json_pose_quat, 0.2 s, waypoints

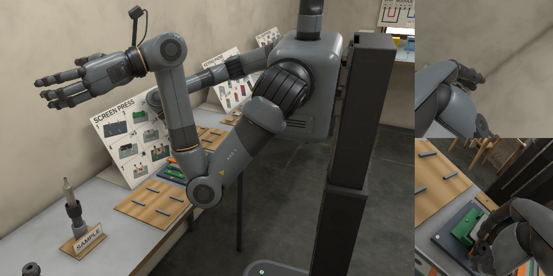R 520 -140 867, 0 0 -100, -100 2 0, 27, tips 16 25 124, 26 69 124, 6 69 125, -13 40 66. L 483 431 1347, 98 6 -17, 9 -98 16, 96, tips 17 13 122, 29 -106 123, 6 -107 125, -18 -107 121. Base. Camera -34 920 1545, 34 -81 -48, -93 -37 -3
{"right": {"position": [0.520, -0.140, 0.867], "rotation": [0.000, -0.700, 0.715, 0.000], "gripper": 0.027, "thumb": [0.016, 0.025, 0.124], "index": [0.026, 0.069, 0.124], "middle": [0.006, 0.069, 0.125], "ring": [-0.013, 0.040, 0.066]}, "left": {"position": [0.483, 0.431, 1.347], "rotation": [0.033, 0.759, 0.085, 0.645], "gripper": 0.096, "thumb": [0.017, 0.013, 0.122], "index": [0.029, -0.106, 0.123], "middle": [0.006, -0.107, 0.125], "ring": [-0.018, -0.107, 0.121]}, "base": [0.000, 0.000, 0.000]}

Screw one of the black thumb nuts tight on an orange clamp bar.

{"right": {"position": [0.520, -0.139, 0.867], "rotation": [0.000, -0.699, 0.715, 0.000], "gripper": 0.019, "thumb": [0.016, 0.031, 0.124], "index": [0.026, 0.065, 0.124], "middle": [0.006, 0.064, 0.125]}, "left": {"position": [0.484, 0.432, 1.347]}}
